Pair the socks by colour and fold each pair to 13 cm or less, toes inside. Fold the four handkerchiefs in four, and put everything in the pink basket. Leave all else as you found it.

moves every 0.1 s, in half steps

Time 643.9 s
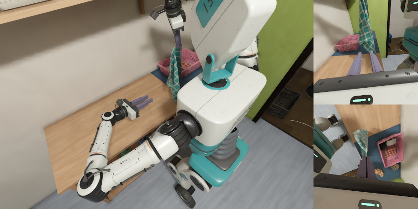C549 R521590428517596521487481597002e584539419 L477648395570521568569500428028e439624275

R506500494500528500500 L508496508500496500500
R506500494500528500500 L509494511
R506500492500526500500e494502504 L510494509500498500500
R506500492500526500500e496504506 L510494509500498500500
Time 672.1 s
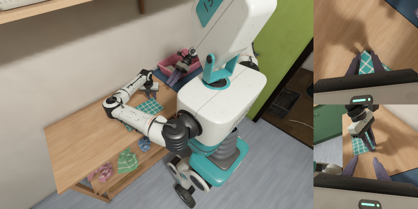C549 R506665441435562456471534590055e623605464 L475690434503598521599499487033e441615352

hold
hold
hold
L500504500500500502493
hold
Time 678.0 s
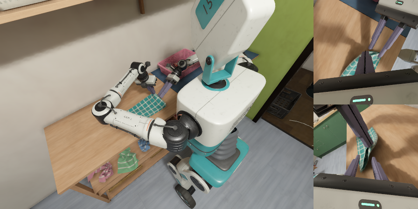C549 R488676423437554444473552581044e602612468 L479668427522594525594486469002e435610341

R479520481
R481522483
R481522483
R483518485
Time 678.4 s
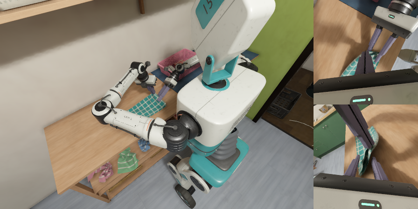C549 R484680419437554444472552581044e596615468 L479668427522594525594487469002e436610341

R490512491
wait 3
R500500500500500500490
hold
hold
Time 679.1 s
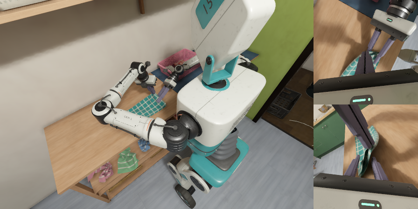C549 R483682418437554444473552581044e594615468 L479668427522594525594486469002e435610341

hold
hold
hold
R500500500500500500490
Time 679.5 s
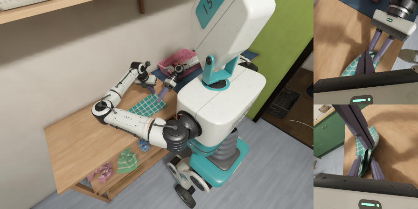C549 R483682418437554444473552581034e594615468 L479668427522594525594486469002e435610341

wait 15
R500500500500500500489
hold
hold
hold
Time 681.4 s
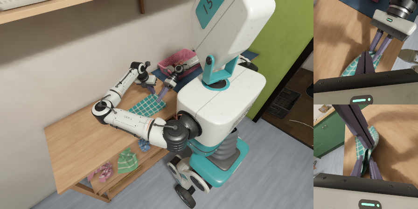C549 R483682418437554444473552581013e594615468 L479668427522594525594486469002e435610341

hold
hold
R500500500500500500494
R500500500500500500494
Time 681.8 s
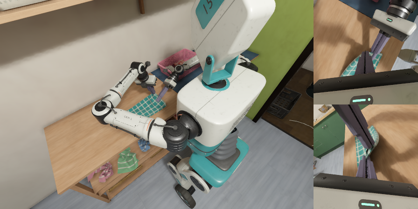C549 R483681418437554444473552581003e594615468 L479668427522594525594486469002e435610341

R500500500500500500495
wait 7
L500500500500500500510
L500500500500500500509
hold
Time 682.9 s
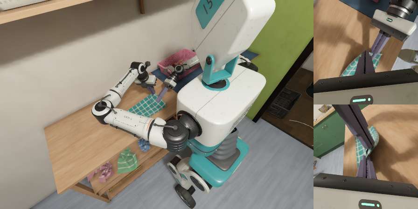C549 R483682418437554444473552581002e594615468 L479668427522594525594486469003e436610341

hold
hold
hold
L500500500500500500511
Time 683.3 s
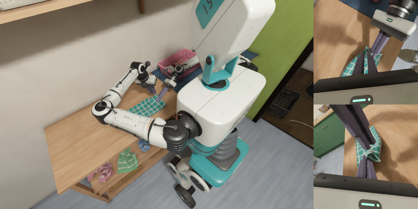C549 R483682418437554444473552581002e594615468 L479668427522594525594486469011e436610341

hold
hold
hold
L498492498500500500504
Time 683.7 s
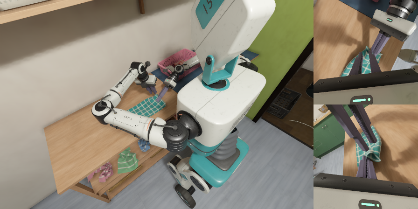C549 R483682418437554444473552581002e594615468 L479668427522594525594486469022e436610341

L496476494
L493460490500500500504
L487448485
R500498500502500498500 L481444479506502500500
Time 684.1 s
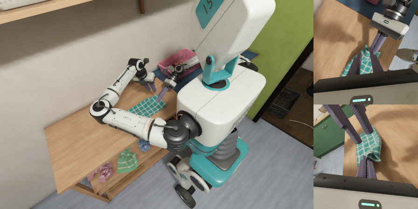C549 R483681418437554444473552581002e594615468 L478660425522594525594486469030e435607339

R500494500508498494500 L476446469518508501500
R498488498511498491500 L468450454526510499500
R498482500513498489500 L461452444528512500500
R500478500513496489500 L461458440528512500503e486510381
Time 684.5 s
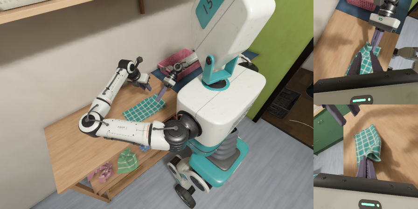C549 R483679418441561448474547584002e590607468 L471649415524589540592493461030e430607320

R502476502513496489500 L465466442528512502500e496508382
R500474500515496489500 L469476444526512499500
R498470498519494485500 L473486448520510493500
R496466498521494481500 L475492453519510489500
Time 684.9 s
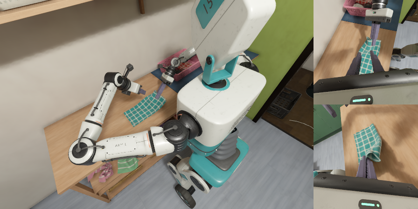C549 R483673418449572453475540588002e584592465 L464643403529579554588500453033e431610295

R496460500523494479500 L477494453517510487500
R496456500523494479500 L479496453517510489500
R494450498523494481500 L481496453517510489500
R494448498523494481500 L482496457517510489500
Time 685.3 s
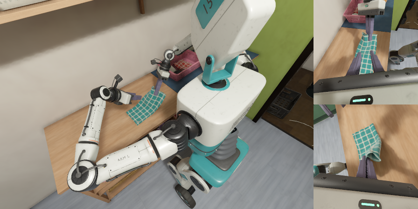C549 R482663418463586465477528593002e575575456 L459642392540568561584499446033e436612278

R494446496523494481500 L486496461517508489500
R494446496523494481500 L492498468519508489500
R496444498523492481500 L499500474519510489500
R498442500523492481500e465458442 L505502478517510489500
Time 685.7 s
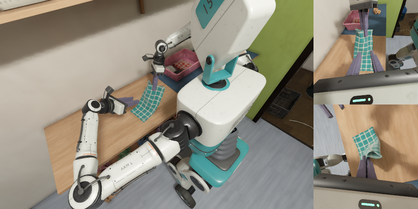C549 R481651418478595480475514596002e567564444 L457641385549555567580500441033e442612267

R502440502521494481500e471462442 L509506482515508487500
R506438504521496483500e477468449 L511510485515508487500
R510432507519494483500e483472453 L511516487517508487500
R514430509519494483500 L511518487517508487500
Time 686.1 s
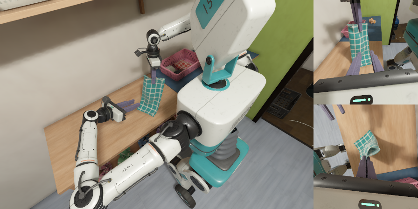C549 R482637418491599494472503596002e561556433 L459643381559542570577500436033e445612264

R515432511521494483500 L509520488515508487500
R515448511519496485500 L507516490513506491500
R510468509511498491500 L504508496508504494500
R508482506506498494500 L502504498504504496500
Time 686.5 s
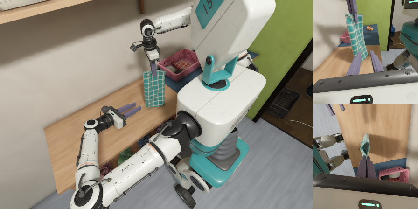C549 R485625420502600507469494595002e559553425 L460647379564530570574500433033e445612264

R506486504506498494500 L502504500504504496500
R506488502506498494500 L502504500504502496500
R506488502506498494500 L502502498504502496500
R506486504506498496500 L502502498504502496500e500508504
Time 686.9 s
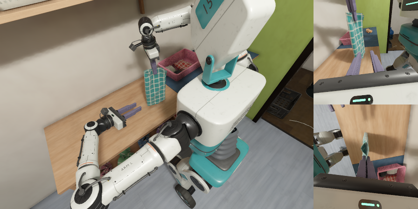C549 R487622421506599511467491594002e557552422 L461647379567526570572500431033e444613264

R504490504504500498500 L502502498502502496500e500508502
Le500504502
Le502500502
Re500498500 Le502510498
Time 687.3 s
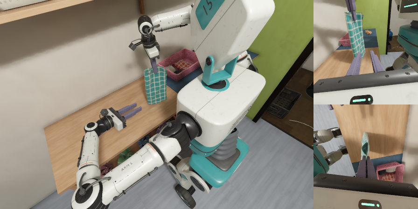C549 R487621422507599513467490594002e557552421 L461647379568524569572500430033e444614265

hold
L498502500
hold
hold
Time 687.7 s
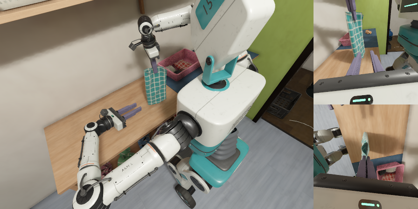C549 R487621422507599513467490594002e557552421 L461647379568524569572500430033e444616265

hold
hold
hold
R514486509502496500500
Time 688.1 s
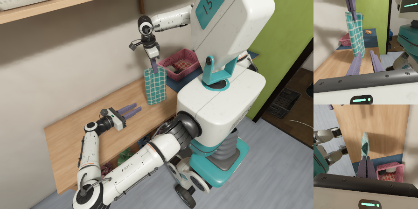C549 R487621422507599513467490594002e557552421 L461647379568524569572500430033e444616265

R529474518504492502500
R543468524506492502500e550472509
R551470529506494502500e555474511
R556474531504494500500e563478517
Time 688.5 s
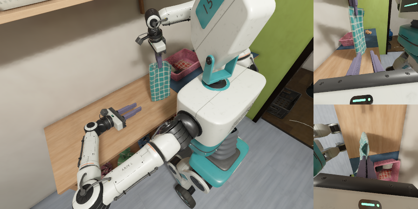C549 R496615427504598517462486591002e568547424 L461647379568524569572500430033e444615265

R562478535504492500500e567486522
R568478538504492500500e572498536
R570478542506492502500e574506542
R570480544506494502500e574504532
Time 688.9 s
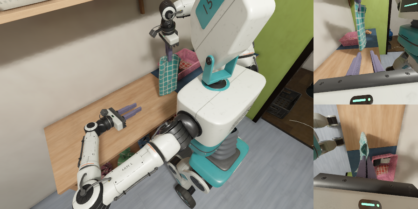C549 R510610435501598521457482588002e584546431 L461648379568524569572500430033e444616265

R570482544506494500500
R568484544504492500500e568518534
R564484546504492500500e566528538
R563486550504494500500e565526528
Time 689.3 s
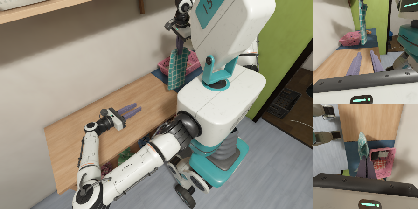C549 R525606445498597524452478585002e600550438 L461648379568524569572500430033e444616265

R563486552504494500500e565522520
R567486554504494500500e565524516
R571486558504496498500
R571488560504496498500
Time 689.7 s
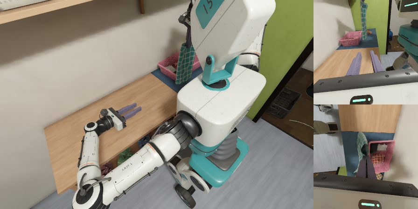C549 R540603457497596526449476582002e615556442 L461648379568524569572500430033e444615265

R571488560504494500500
R571490558504494500500
R569490558504494498500e547548517
R563490555504494498500
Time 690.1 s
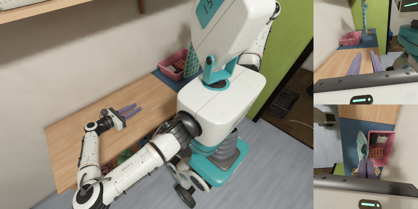C549 R556601470495596529445473579002e628566446 L461648379568524569572500430033e444615265

R557490553504496498500 L500500500
R551490549506496500500
R546492545506494500500
R540494540
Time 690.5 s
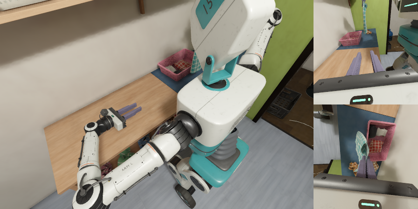C549 R567599480493595531442471576002e635574447 L461647379568524569572500430033e444615265

R534494538502498500500
R528496536504498500500
R524496535504498500500e512508497
R520496537
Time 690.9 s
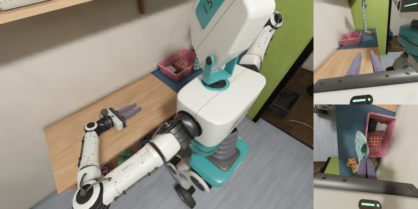C549 R574598488492594533441469574002e638577447 L461647379568524569572500430033e444615265

R514496535502498500500
R510496533504498500500
R508496529504498500500
R505498518
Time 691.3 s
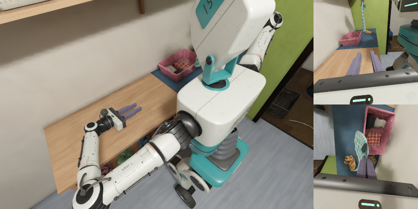C549 R577597496492594534439468573002e638578447 L461648379568524569572500430033e444615265

hold
hold
hold
hold
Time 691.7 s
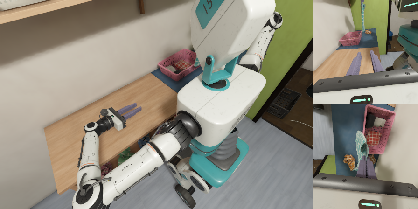C549 R577597497492593535439468573002e638578447 L461648379568524569572500430033e444615265

hold
hold
hold
hold
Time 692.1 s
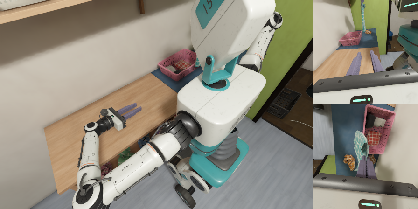C549 R577597497492593535439468573002e638578447 L461648379568524569572500430033e444615265

hold
hold
hold
hold
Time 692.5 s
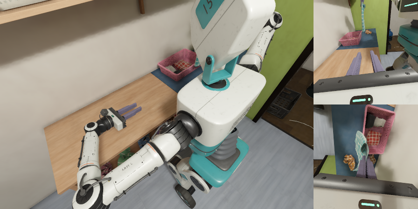C549 R577597497492593535439468573002e638578447 L461647379568524569572500430033e444615265

hold
hold
hold
hold
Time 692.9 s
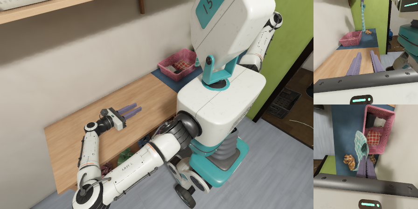C549 R577597497492593535439468573002e638578447 L461648379568524569572500430033e444615265

hold
R498500502502500502500
R483500513506500506500
R469502526512500509500
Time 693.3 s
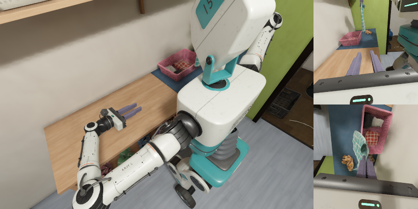C549 R575597499489592537441464572002e638578448 L461647379568524569572500430033e444615265

R464504534513500511500e495514512
R464504534515498513500
R468508534515498513500
R470508534515500511500
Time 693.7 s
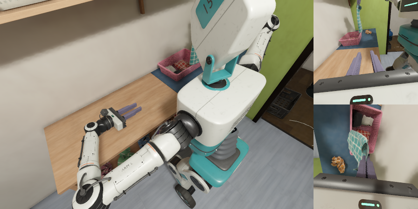C549 R567599506481586547444451567002e638581450 L461647379568524569572500430033e444615265

R470516536510500509500
R470524536506500504500
R474530535504500502500
R479534527504500502500
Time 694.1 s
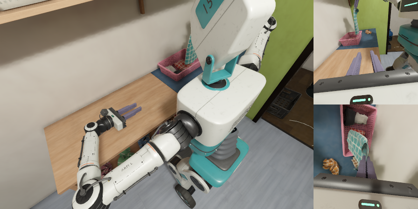C549 R561604514479584551445447565002e636583452 L461648379568524569572500430033e444615265

R485534519500500500500
R491532512496500498500
R494532508494500496500
R496532506492500494500
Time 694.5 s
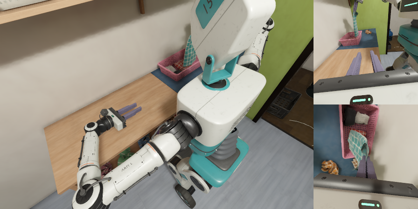C549 R559612516481586548444450566002e634584453 L461648379568524569572500430033e444615265

R496530506492500494500
R494530508492500496500
R489532511494500496500e484492505
R485532517494500496500
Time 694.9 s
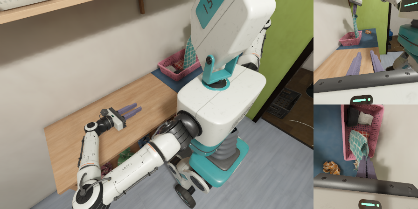C549 R557619519484589543442456569002e631583455 L461648379568524569572500430033e444615265

R483530521494500496500
R481532525494500496500
R478532529496500496500
R474532529496500496500
